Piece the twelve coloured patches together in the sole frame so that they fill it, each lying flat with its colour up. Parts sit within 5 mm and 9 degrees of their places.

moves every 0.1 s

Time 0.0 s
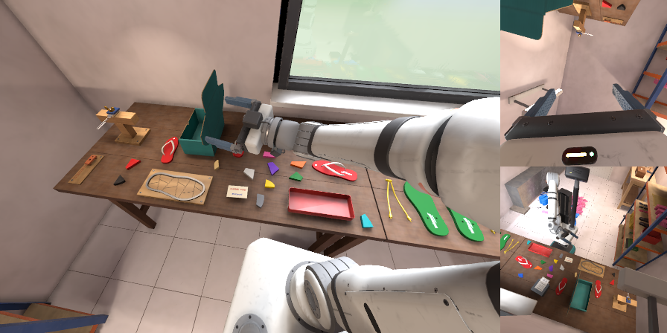C553 R478573341409507542463534413110e546514243

hold
B500500498
B498500493
B496500485
B495500474
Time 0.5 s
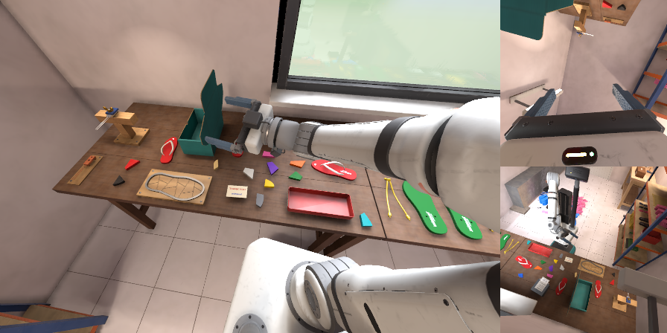C553 R478573341409507541463534413110e546514243

B494500464
R501500501 B492501454
R501500500 B489501444
B488501435
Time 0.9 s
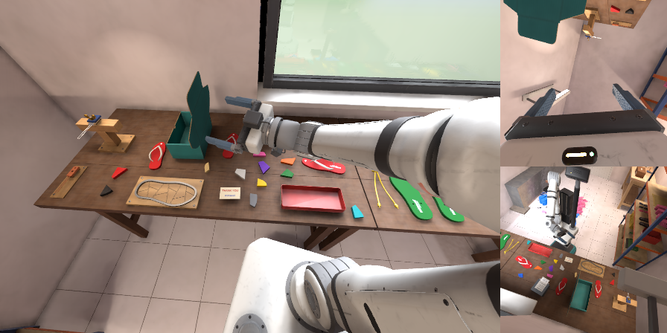C553 R478573341409507541463534413110e546514243

B486501427
B486501418
B484502411
R500500500 B483502404
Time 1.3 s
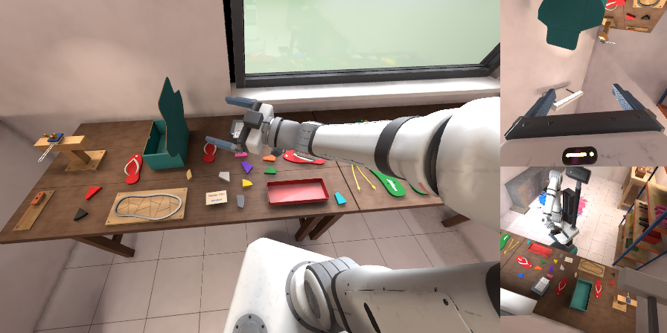C553 R478573341409507542463534413110e546514244

R501500501 B482503398
B481503392
R501500500500501500500 B482503386
R503500502 B479507384
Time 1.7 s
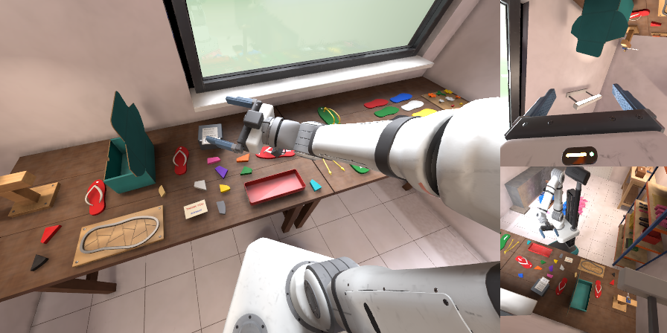C553 R478573341410507542462533414110e546514243

B477507386
B480502394
B479505392
B477507395
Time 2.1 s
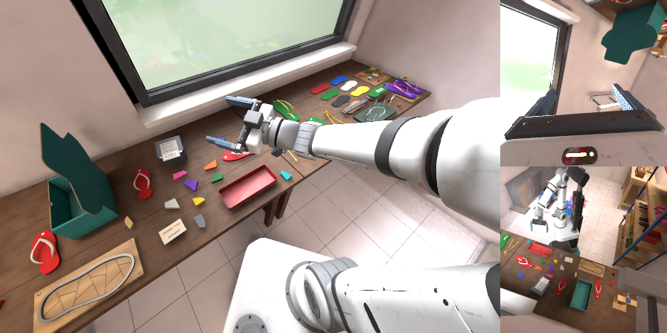C553 R479573341410507542463534414110e547514244

B481501405
B481503398
B480507401
B484501410
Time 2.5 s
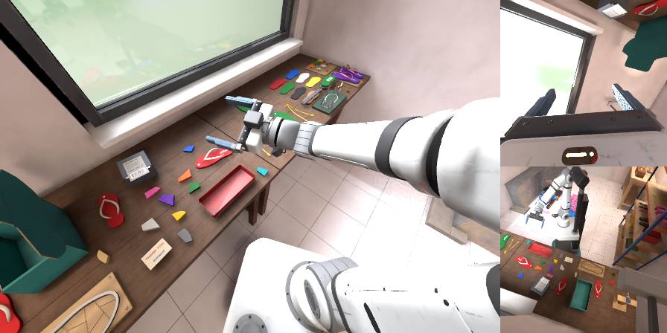C553 R479573342410508542463534414110e548514244

B484502408
B482506412
B485502422
B487501423
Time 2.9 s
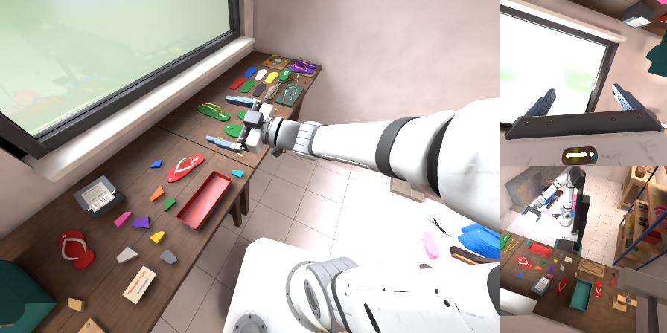C553 R478573341410507542462534414110e545515243

R503500501 B485504427
B488502435
B490501438
R503500502 B490503444
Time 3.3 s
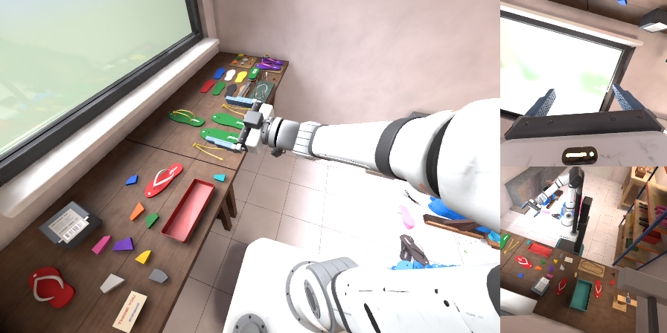C553 R478573341410507542462534414110e546514243

B492503451
R500500500 B495502458
B496503465
R496500498500499500500 B497503474
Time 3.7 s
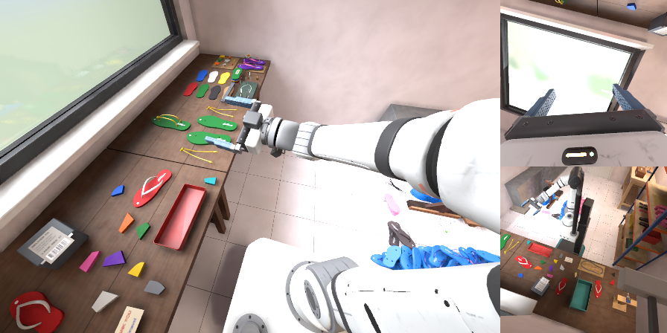C553 R478573341410507542463534414110e547514243

B499503481
B499503490
B500503499
B500503508
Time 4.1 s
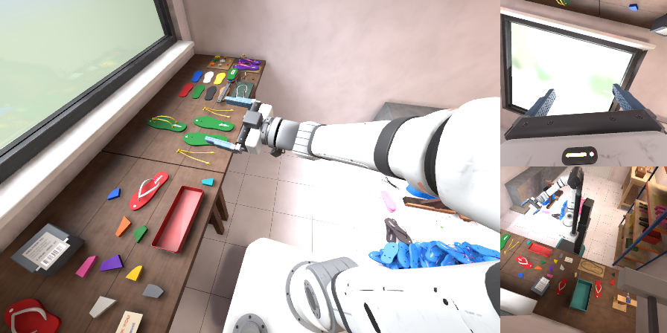C553 R478573341409507541463534413110e546514243

B501503518
B501503531
R499500499 B500503543
R499500499 B500503552
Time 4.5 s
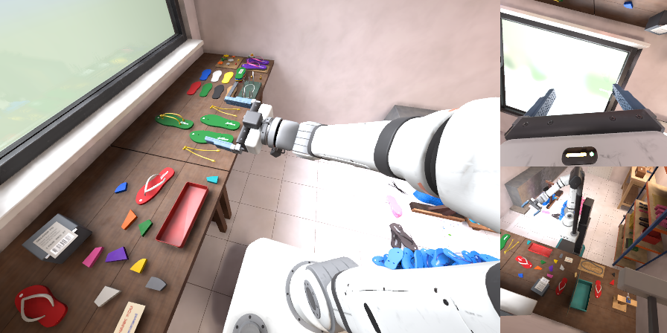C553 R478573341409507541463534413110e546514243

B500503561
B500503568
R499500500 B500503576
B501503583
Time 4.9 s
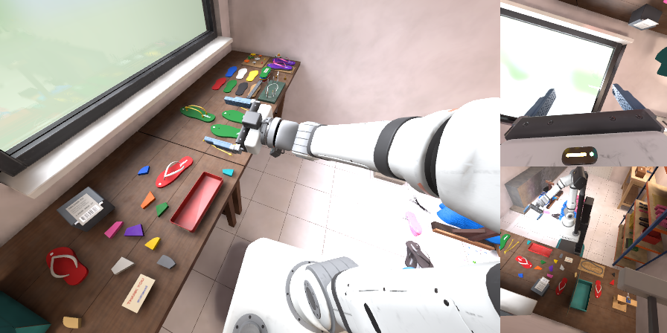C553 R478573341409507541463534413110e546514243

B501503589
B500502595
B500503602
R499501501 B501504606
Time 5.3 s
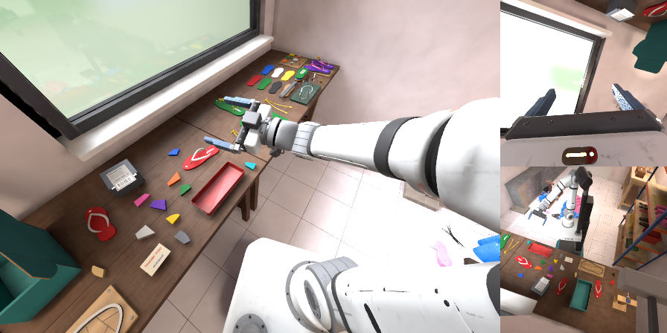C553 R478573341409507542463534413110e547514242

B499502611
B500504615
R498501502 B501504617
B498501617
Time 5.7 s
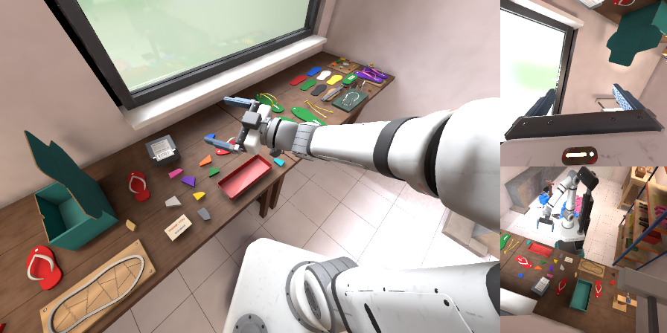C553 R478573341409507541463533413110e547514242

R503496494501499500500 B500503620
B502506618
B499500612
B499501613
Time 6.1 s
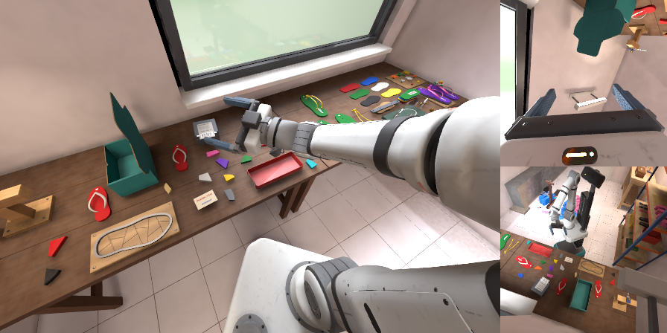C553 R477572341409506541464535413110e545515244

B502505610
B499499602
B499499605
B501502603
